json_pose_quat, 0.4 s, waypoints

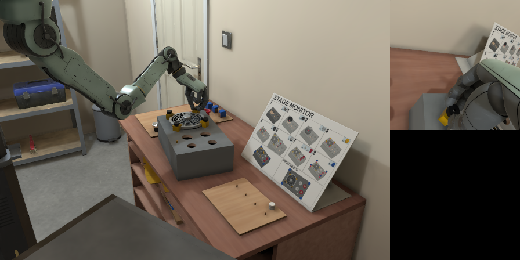R 722 139 162, 2 1 -100, 61 -80 0, 10, tips 12 41 148, 32 67 149, 8 73 150, -13 52 67. Base. Camera -69 -1046 747, 49 75 -45, 83 -56 -2
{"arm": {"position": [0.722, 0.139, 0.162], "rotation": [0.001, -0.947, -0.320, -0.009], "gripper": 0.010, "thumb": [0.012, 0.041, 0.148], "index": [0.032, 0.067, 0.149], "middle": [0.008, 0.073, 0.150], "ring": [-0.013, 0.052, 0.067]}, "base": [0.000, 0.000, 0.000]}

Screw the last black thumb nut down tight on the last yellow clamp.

{"arm": {"position": [0.722, 0.135, 0.162], "rotation": [-0.002, -0.986, -0.169, -0.003], "gripper": 0.000, "thumb": [0.032, 0.071, 0.136], "index": [0.028, 0.058, 0.145], "middle": [0.007, 0.058, 0.142]}}
